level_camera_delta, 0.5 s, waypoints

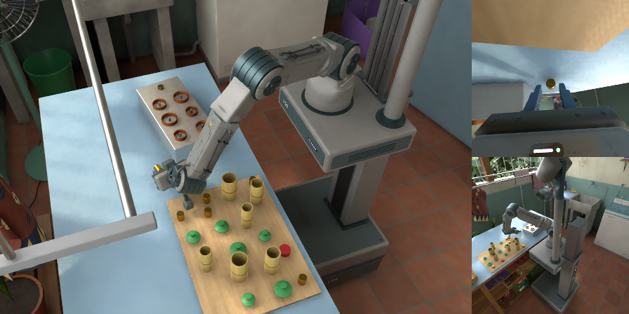R -226 1067 917, -47 58 66, -81 1 -58, 35. Base. Camera 1896, 0 74 67, 100 0 0

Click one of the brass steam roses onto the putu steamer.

R489513514 B500500500
